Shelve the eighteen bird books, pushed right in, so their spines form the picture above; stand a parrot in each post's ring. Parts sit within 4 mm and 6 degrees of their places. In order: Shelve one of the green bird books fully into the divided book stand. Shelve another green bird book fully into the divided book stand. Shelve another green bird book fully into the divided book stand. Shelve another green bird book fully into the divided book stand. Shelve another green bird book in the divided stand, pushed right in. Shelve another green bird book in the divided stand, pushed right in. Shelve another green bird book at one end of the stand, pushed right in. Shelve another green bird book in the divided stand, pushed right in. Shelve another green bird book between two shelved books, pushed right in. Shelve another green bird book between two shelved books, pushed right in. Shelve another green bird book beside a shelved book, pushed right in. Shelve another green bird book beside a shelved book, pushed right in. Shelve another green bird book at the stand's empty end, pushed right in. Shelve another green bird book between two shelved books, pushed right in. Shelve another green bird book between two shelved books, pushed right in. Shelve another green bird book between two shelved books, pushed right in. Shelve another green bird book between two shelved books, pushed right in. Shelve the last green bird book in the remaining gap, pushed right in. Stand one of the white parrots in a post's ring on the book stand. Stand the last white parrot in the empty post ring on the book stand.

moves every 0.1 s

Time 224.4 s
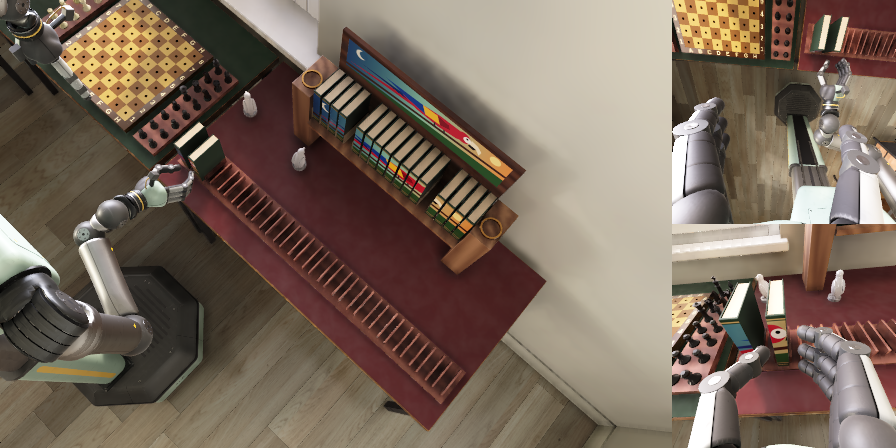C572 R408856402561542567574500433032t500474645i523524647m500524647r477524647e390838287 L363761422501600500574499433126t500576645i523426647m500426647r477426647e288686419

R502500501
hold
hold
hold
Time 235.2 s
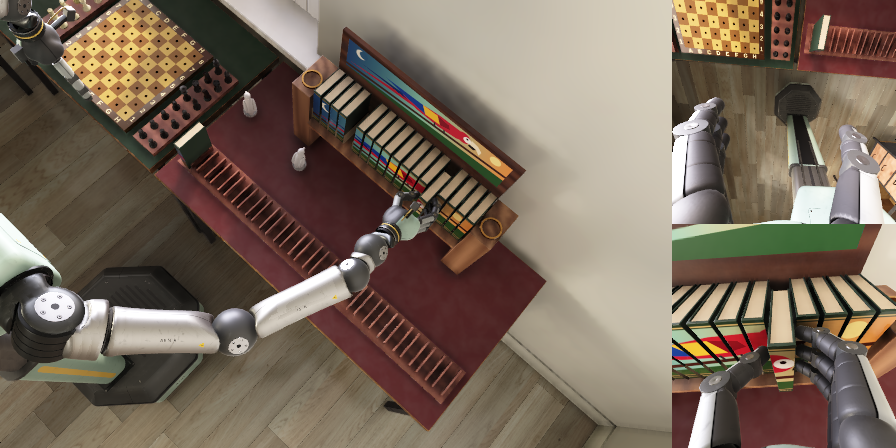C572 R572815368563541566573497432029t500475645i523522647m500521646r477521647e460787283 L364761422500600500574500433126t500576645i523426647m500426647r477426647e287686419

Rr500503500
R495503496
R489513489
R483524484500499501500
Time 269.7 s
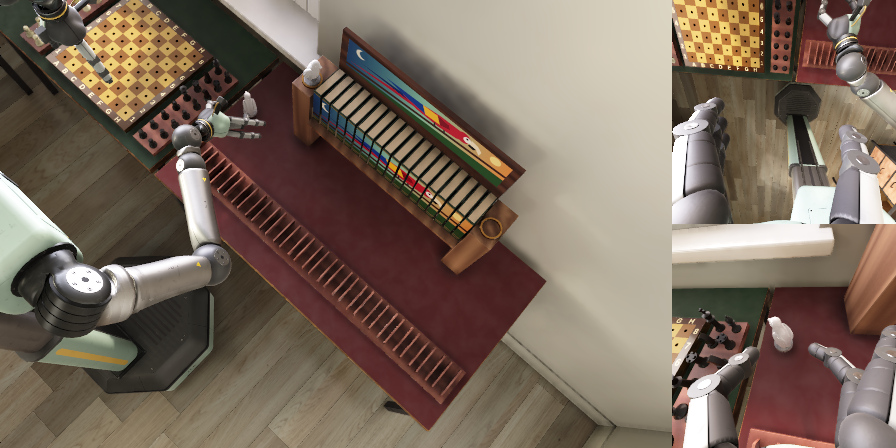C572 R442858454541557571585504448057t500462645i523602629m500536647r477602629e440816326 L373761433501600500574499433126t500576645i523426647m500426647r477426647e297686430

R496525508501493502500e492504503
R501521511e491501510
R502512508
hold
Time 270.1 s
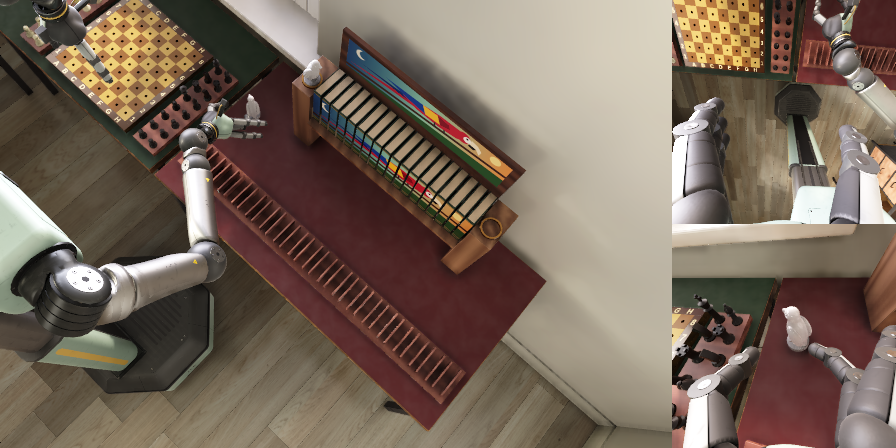C572 R442866458537557573587506451057t500462645i523602629m500536647r477602629e437817328 L373761433501600500574499433126t500576645i523426647m500426647r477426647e297686430

hold
hold
R508506505
R515514513
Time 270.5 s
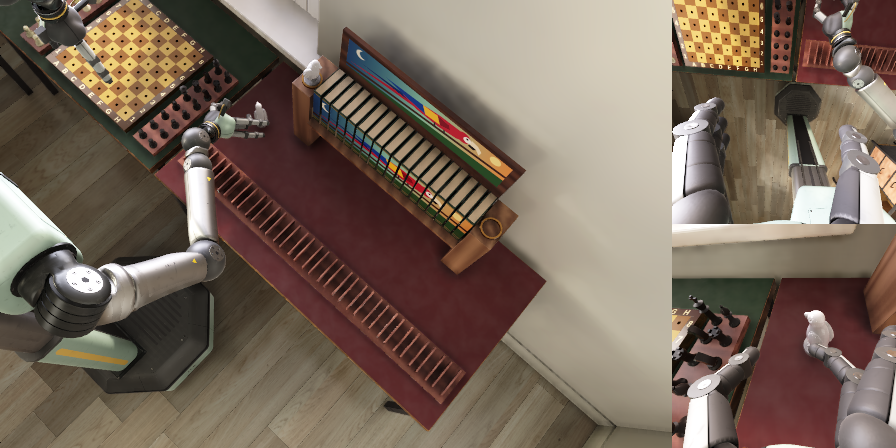C572 R444868460537557573587506451057t500462645i523602629m500536647r477602629e437817329 L373761433501600500574499433126t500576645i523426647m500426647r477426647e297686430

R517517517
R515516517
R512514517
R509512515
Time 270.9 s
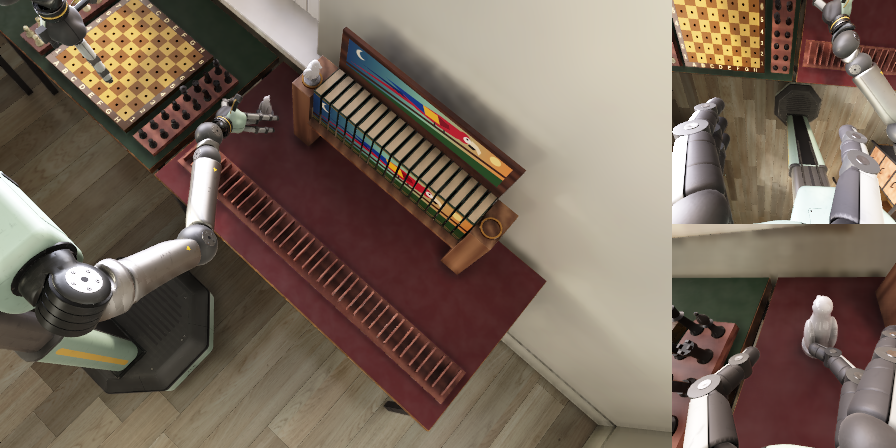C572 R451875468537557573587506451057t500462645i523602629m500536647r477602629e431815338 L373761433501600500574499433126t500576645i523426647m500426647r477426647e297686430

R504507508
hold
hold
hold
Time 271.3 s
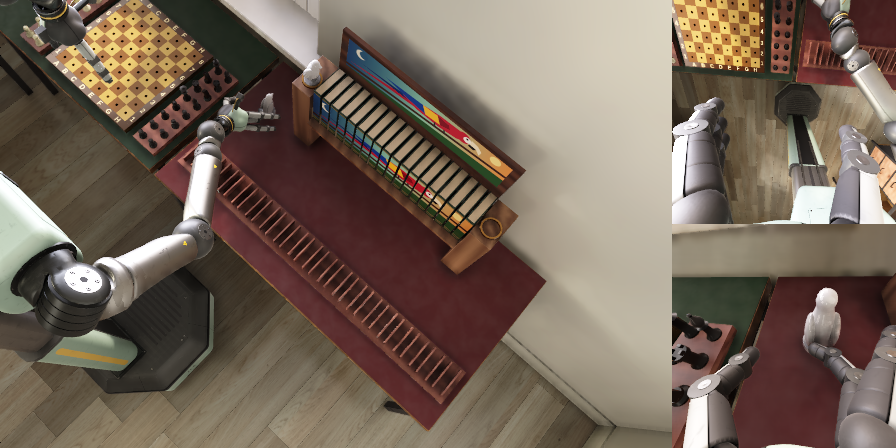C572 R451876470537557573587506451057t500462645i523602629m500536647r477602629e429814341 L373761433501600500574499433126t500576645i523426647m500426647r477426647e297686430

hold
R500499499e493504501
Re487508500
Re483509500
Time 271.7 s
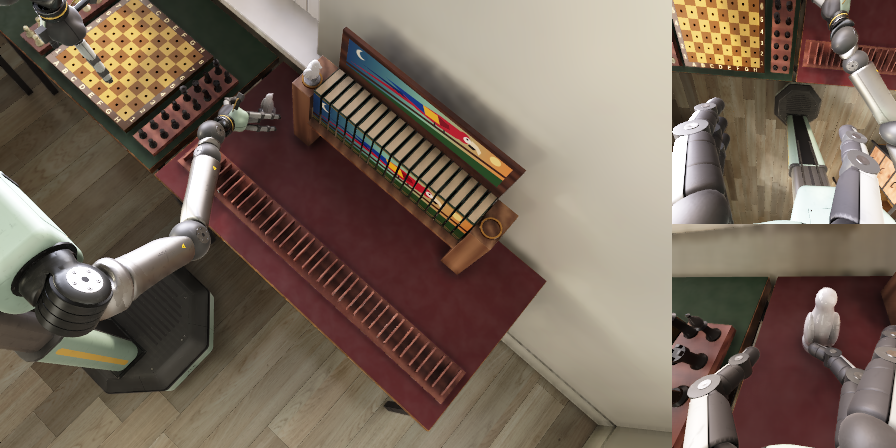C572 R451876470537557573587506451057t500462645i523602629m500536647r477602629e427816341 L373761433501600500574499433126t500576645i523426647m500426647r477426647e297686430

Re482509500
Re482508501
R500499498e485506502
Re491502502
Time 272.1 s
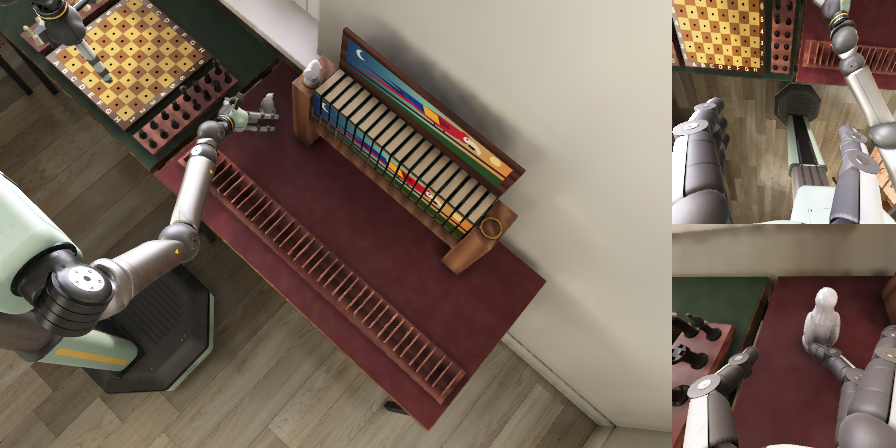C572 R451876470537557573587506451057t500462645i523602629m500536647r477602629e420819340 L373761433501600500574499433126t500576645i523426647m500426647r477426647e297686430

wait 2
Rt500501500m500499500
Rt500504500m500496500
Rt500505500m500495500
Rt500505500m500495500
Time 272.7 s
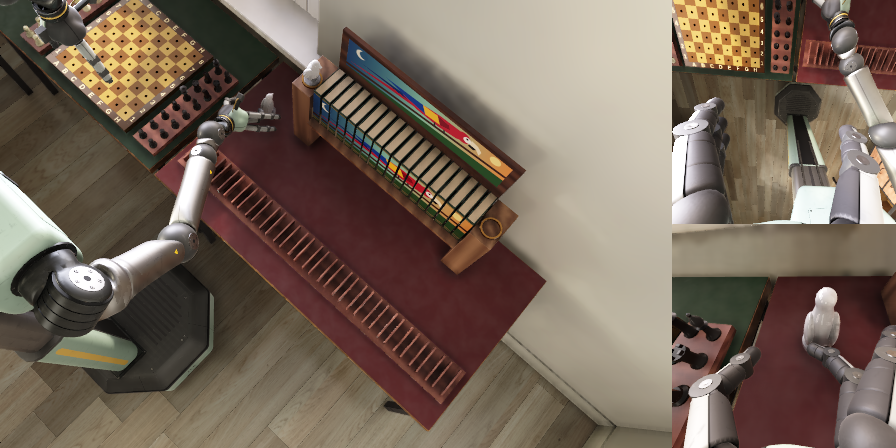C572 R451876470537557573587506451052t500464645i523602629m500534647r477602629e419820340 L373761433501600500574499433126t500576645i523426647m500426647r477426647e297686430

Rt500505500m500495500
Rt500505500m500495500
Rt500505500m500495500
Rt500505500m500495500
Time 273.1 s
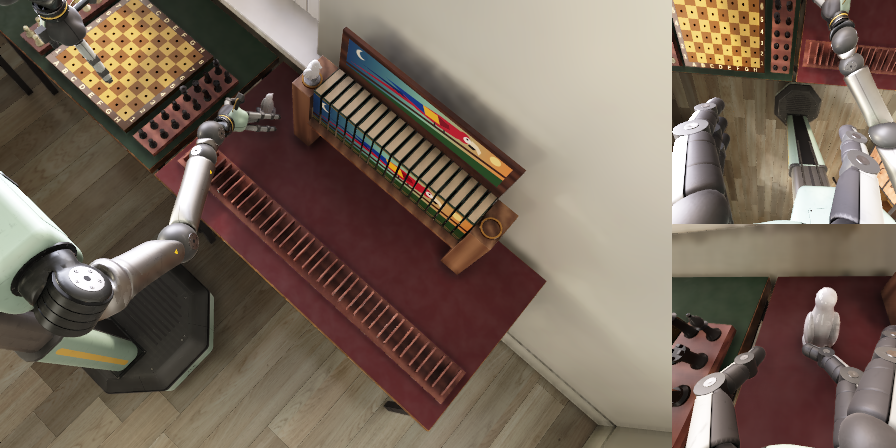C572 R451876470537557573587506451041t500469645i523602629m500528647r477602629e419820340 L373761433501600500574499433126t500576645i523426647m500426647r477426647e297686430

Rt500505500m500495500
Rt500505500m500495500
Rt500505500m500495500
Rt500505500m500495500
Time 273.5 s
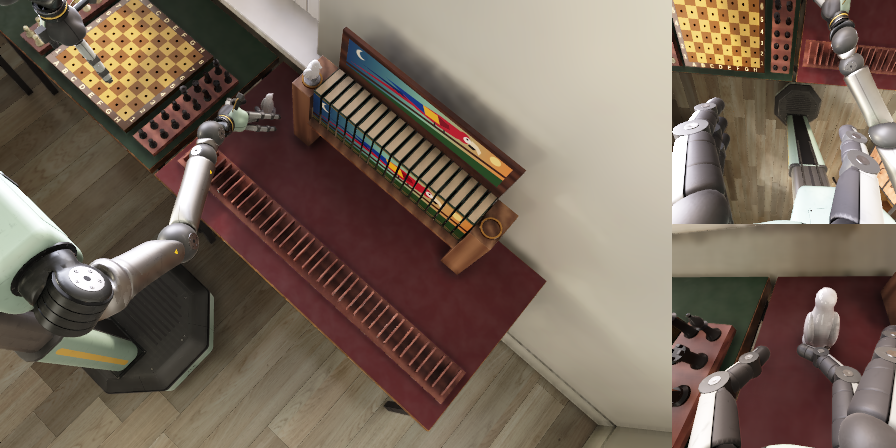C572 R451876470537557573587506451029t500475645i523602629m500522647r477602629e419820340 L373761433501600500574499433126t500576645i523426647m500426647r477426647e297686430

Rt500505500m500495500
Rt500505500m500495500
Rt500505500m500495500
Rt500505500m500495500
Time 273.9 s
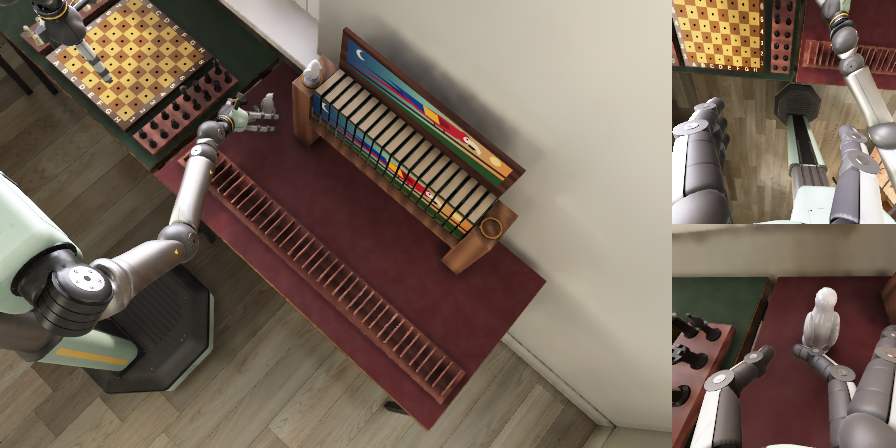C572 R451876470537557573587506451020t500480645i523602629m500517647r477602629e419820340 L373761433501600500574499433126t500576645i523426647m500426647r477426647e297686430

Rt500505500m500495500
Rt500505500m500495500
Rt500505500m500494500
Rt500505500m500494500
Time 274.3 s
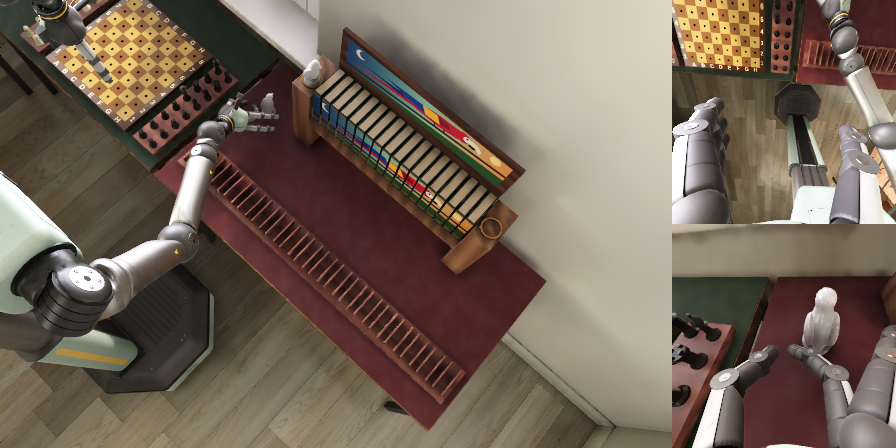C572 R451876470537557573587506451007t500486645i523602629m500511647r477602629e419820340 L373761433501600500574499433126t500576645i523426647m500426647r477426647e297686430

Rt500505500m500494500
Rt500505500
Rt500505500
R499487496t500503500m500498499
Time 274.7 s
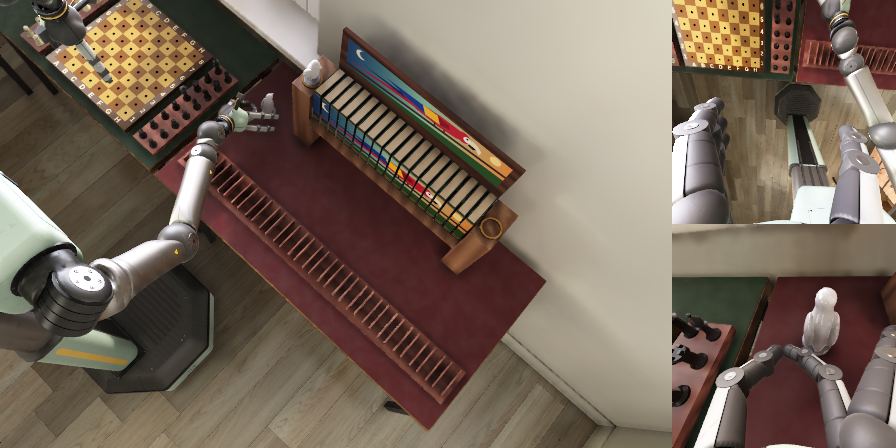C572 R451876470537557573587506451000t500491645i523602629m500506647r477602629e419820340 L373761433501600500574499433126t500576645i523426647m500426647r477426647e297686430

R498471493t500506497i500499501m500489495r500499501
R502463482500499500500t500505498i500494505m500490496r500495504
R509462469500498500500t500503498i500493506m500493497
R516466459500497500500i500495504r500495504e521511458
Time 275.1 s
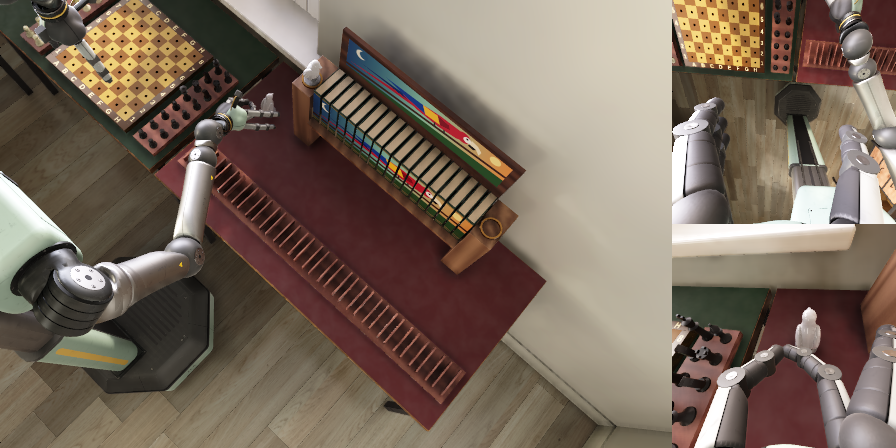C572 R452862462536557574588506452000t500492645i523598633m500505647r477599632e423824329 L373761433501600500574499433126t500576645i523426647m500426647r477426647e297686430

R519469455500496500500t500502499i500497503m500494498r500496503e520509456
R520472454500496500500r500497503e515507458
R520472454500497500500m500495498r500497503e511505460
R520472454500497500500i500500499r500496503e509504463
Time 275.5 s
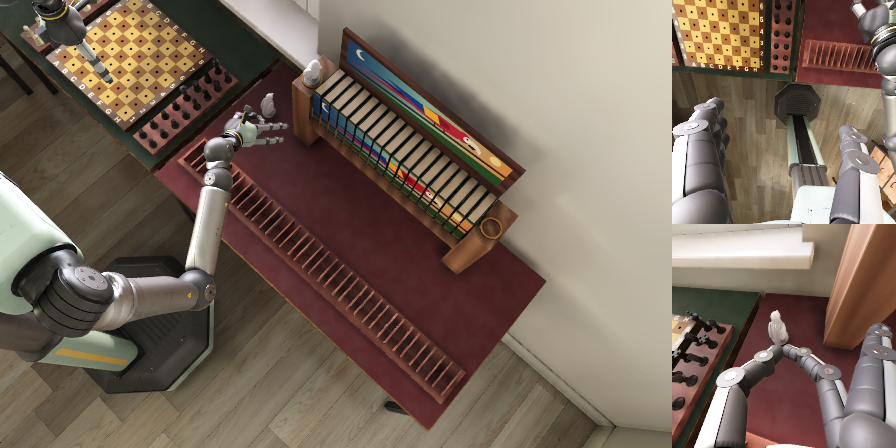C572 R461850443532557575590506457000t500491645i523594637m500505647r477595635e430827310 L373761433501600500574499433126t500576645i523426647m500426647r477426647e297686430

R519473454500496500500r500495503e506502467
R520473454500496500500e506500470
R520474455500497500500t500502498e507498475
R523473457500497500500e511495479
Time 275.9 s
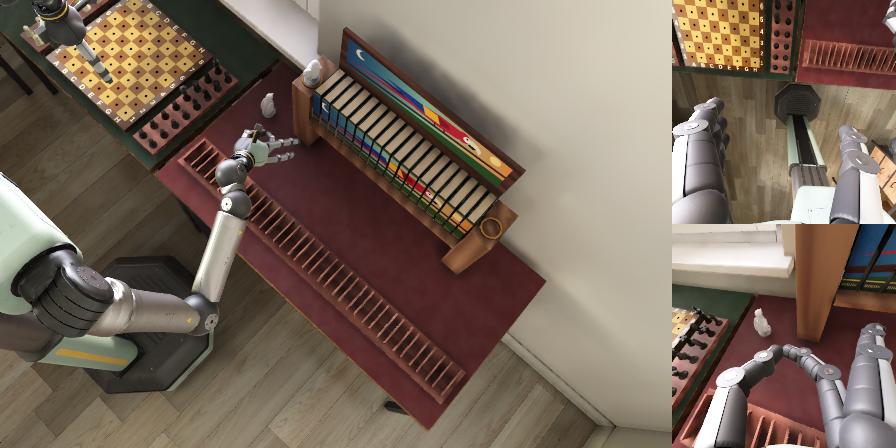C572 R469838423529557577592505461000t500491645i523591638m500505647r477590638e433828296 L373761433501600500574499433126t500576645i523426647m500426647r477426647e297686430

R525472460500496501500e517490483
R529471461500496501500t500502499m500496498e523485485
R532472464500497501500e526482487
R535471467500497501500
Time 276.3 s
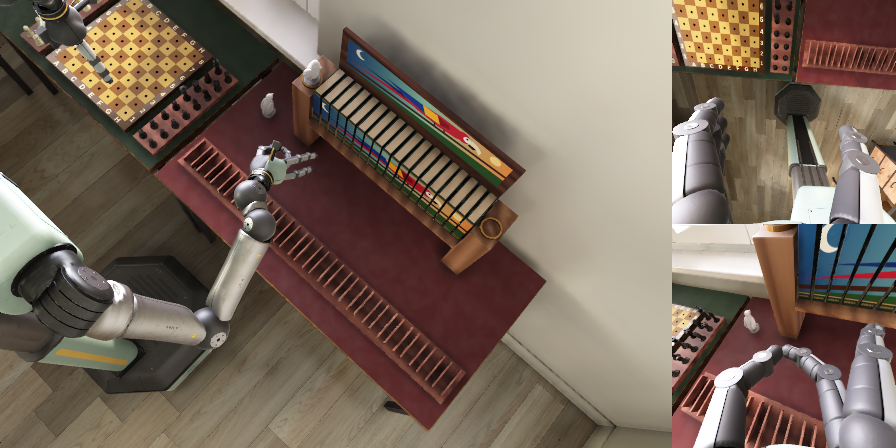C572 R482826406525557578594506466000t500490644i523591639m500504647r477590638e441822288 L373761433501600500574499433126t500576645i523426647m500426647r477426647e298686430

R536470469500496500500
R537470470499496500500
R537470471499497500500e528470488
R536470472500497500500e528465480
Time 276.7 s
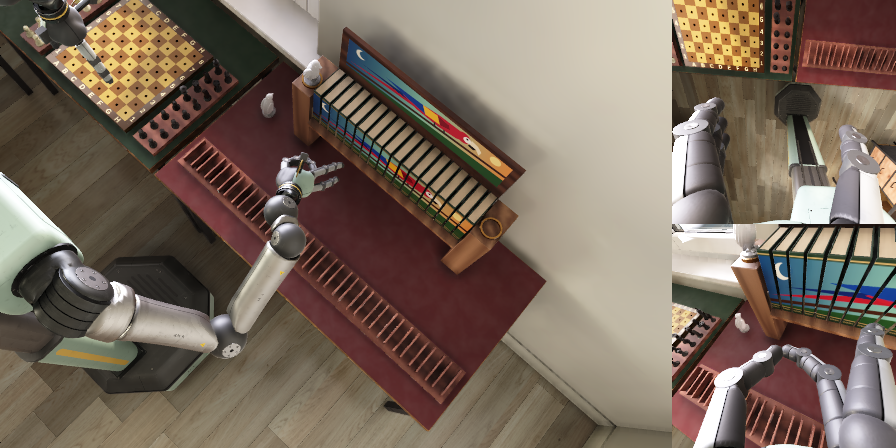C572 R498813393521557579596505471000t500490644i523591639m500504647r477590638e453811282 L374761433500600500574500433126t500576645i523426647m500426647r477426647e297686430

R536469471500497500500e528459474
R535471472500497500500e524461479
R532472474500496500500e520461482
R523472480e516466488
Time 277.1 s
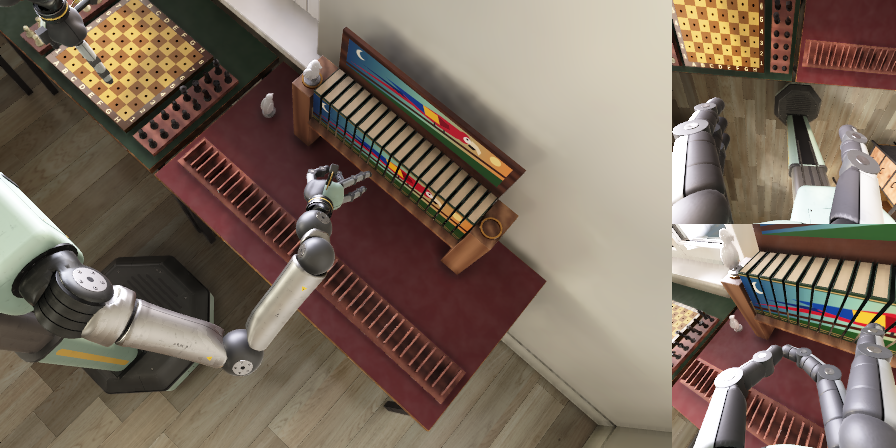C572 R514801381517557580597506476000t500490644i523591639m500504647r477590638e464794272 L374761432500600500574500433126t500576645i523426647m500426647r477426647e297686430

R512472489t500502499m500497498e511474494
R504481496e507484499
R500491499e503494500
hold
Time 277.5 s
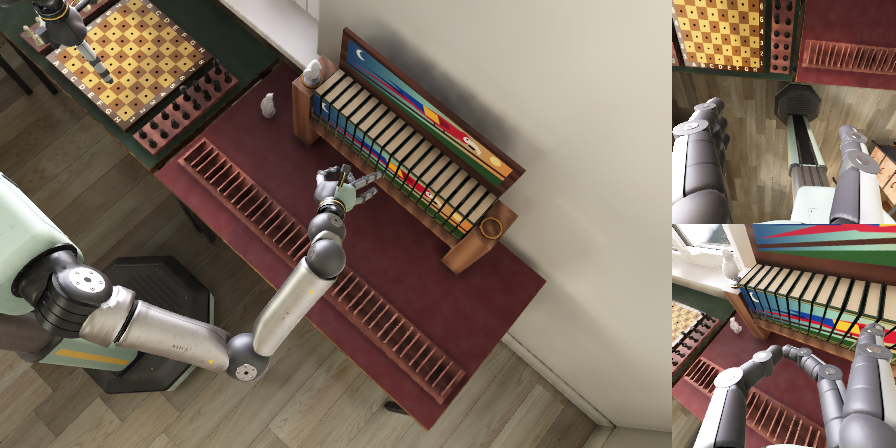C572 R518793378516558580597506476000t500490644i523591639m500505646r477590638e467786270 L373761433500600500574500433126t500576645i523426647m500426647r477426647e297686430

hold
hold
hold
R498499501
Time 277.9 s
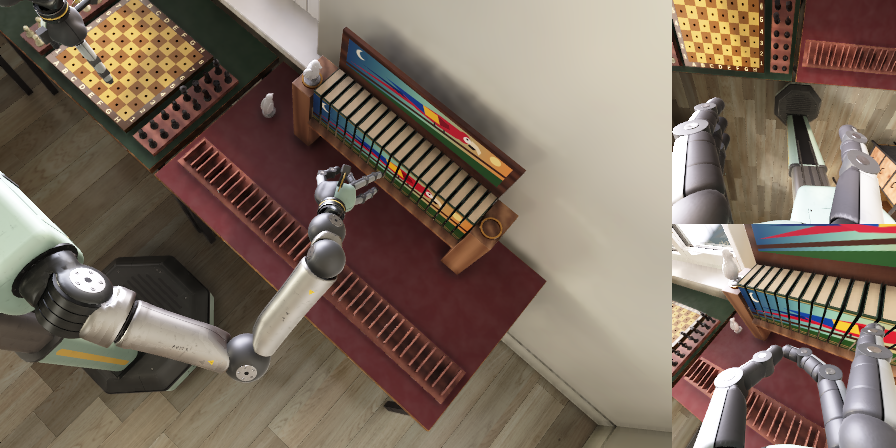C572 R518793378516557580597506476000t500490644i523591639m500505646r477590638e467786270 L374761432500600500574500433126t500576645i523426647m500426647r477426647e298686430

R497499502
R497499502
hold
hold
hold
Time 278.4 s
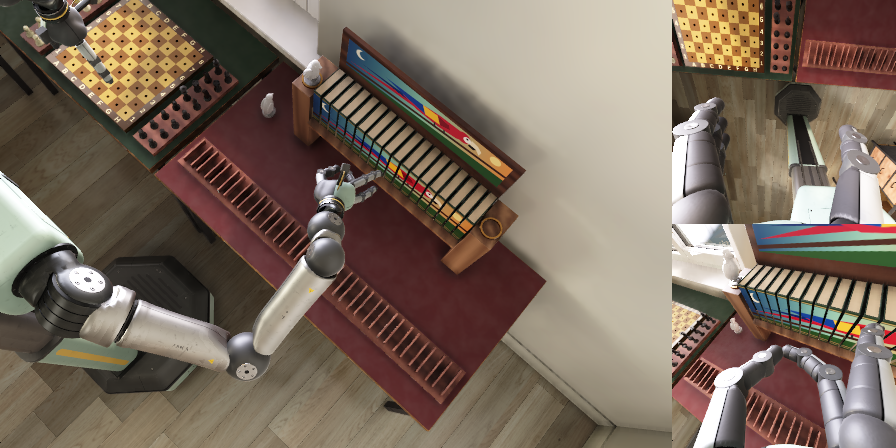C572 R518793379516557580597506476000t500490644i523591639m500505646r477590638e467786270 L374761433500600500574500433126t500576645i523426647m500426647r477426647e298686430

B500496500
B500488500
B501478500
B501469500
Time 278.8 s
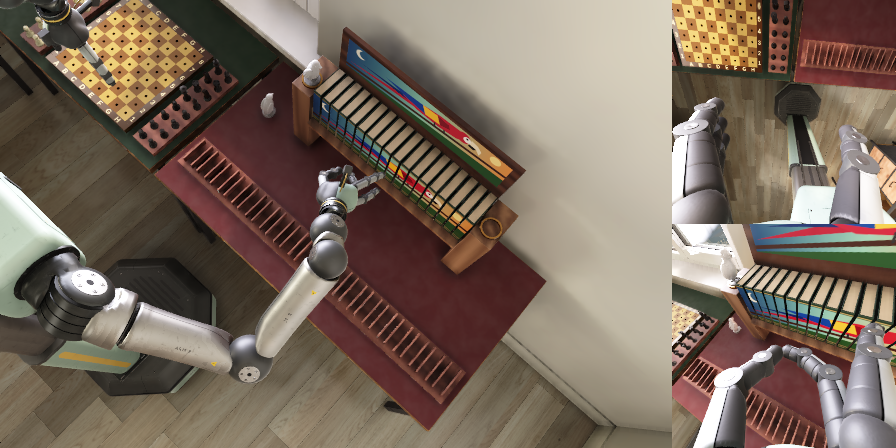C572 R520793376516558580597505476000t500490644i523591639m500505646r477590638e471786267 L376761430501600499574499433126t500576645i523426647m500426647r477426647e301686427

B500461500
B500454500
B500449500
B500444500
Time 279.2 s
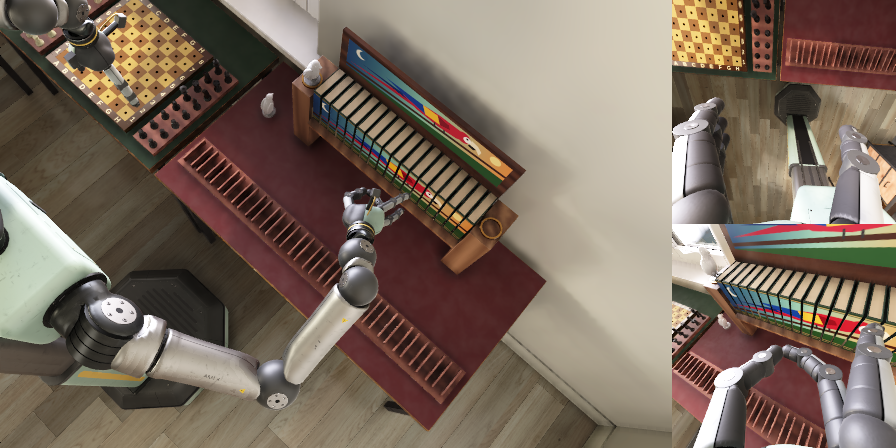C572 R536793362516557580597506476000t500490644i523591639m500505646r477590638e485786254 L392761416501600500574499433126t500576645i523426647m500426647r477426647e316686413

B500441500
B500438500
B500439501
B500439500
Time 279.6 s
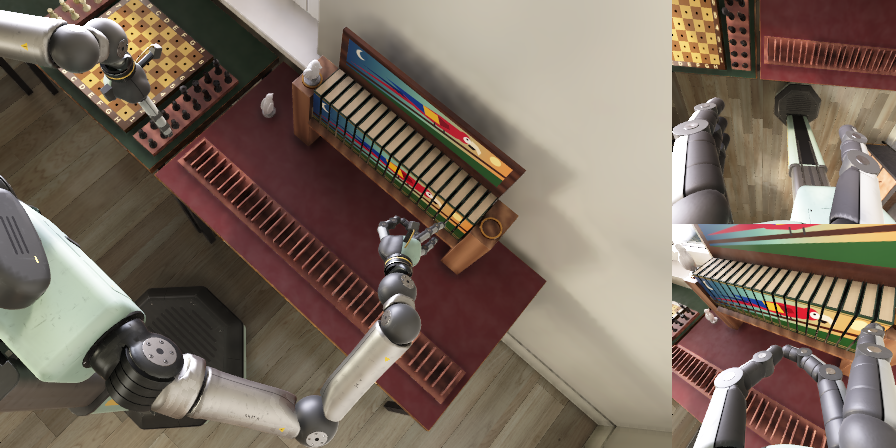C572 R556793344516557580597506476000t500490644i523591639m500505646r477590638e505786236 L411761398500600500574500433126t500576645i523426647m500426647r477426647e335686395

B501441500
B501445500
B500450500
B500457500
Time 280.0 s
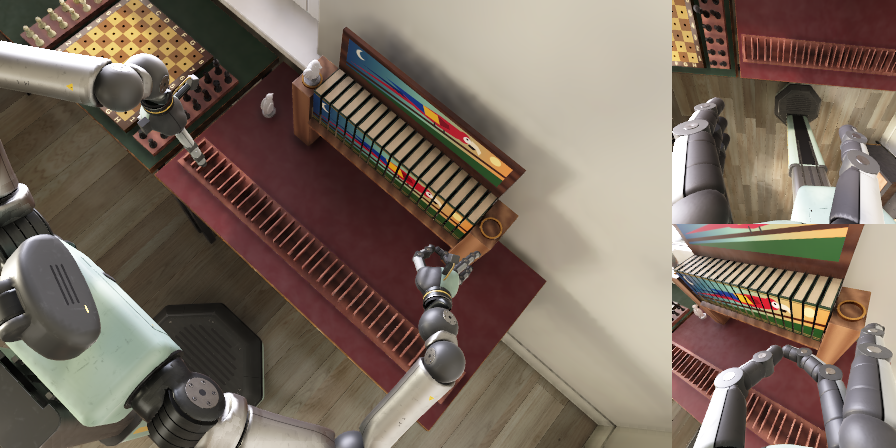C572 R572793329516557580597506476000t500490644i523591639m500505646r477590638e523786219 L428761383500600500574500433126t500576645i523426647m500426647r477426647e353686379

B500464500
B500471500
B500480500
B500488500
